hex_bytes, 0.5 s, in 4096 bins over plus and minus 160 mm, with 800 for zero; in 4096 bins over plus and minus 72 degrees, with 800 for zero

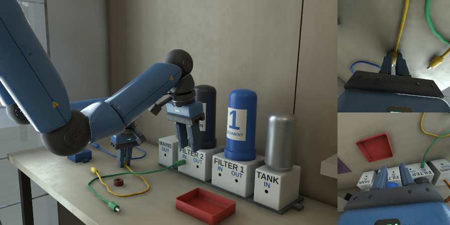R 58 247 826, 15 98 13, -67 0 74, 36. L -161 396 1090, -10 98 18, -84 1 -54, 16. Base. Camera 410, 0 19 98, 100 -1 0

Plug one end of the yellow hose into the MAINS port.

8008008008008008009DC85B7825F0813801854FFF800800800
